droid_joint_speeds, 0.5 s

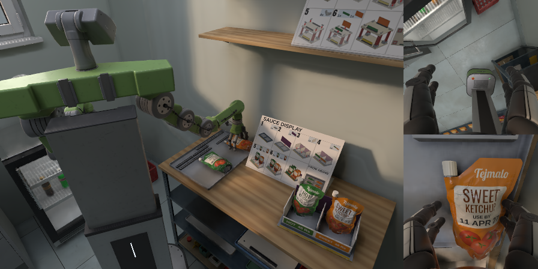R joints 59 43 -5 55 139 113 142, 357 -685 24, -6 -5 -100, 53 -85 1, 111, tips 18 -61 146, 18 65 145, -18 66 145, -18 -61 146. L joints -3 21 66 23 126 140 -141, 612 173 206, 0 0 -100, 0 -100 0, 126, tips 18 74 147, 18 -74 147, -18 -74 147, -18 74 147. Torso joints 760. Base. Camera -817 -144 931, 81 -21 -54, -28 -96 -5

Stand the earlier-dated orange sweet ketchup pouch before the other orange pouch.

[0.00, -0.14, 0.05, 0.17, -0.06, 0.12, -0.07, 0.24, 0.000, 0.002, 0.000, 0.000, -0.010, 0.003, 0.000, -0.011, 0.001, 0.000, 0.000, 0.000, 0.00, 0.00, 0.00, 0.00, 0.00, 0.00, 0.00, 0.00, 0.000, 0.000, 0.000, 0.000, 0.000, 0.000, 0.000, 0.000, 0.000, 0.000, 0.000, 0.000, 0.000, 0.000, 0.000, 0.000]
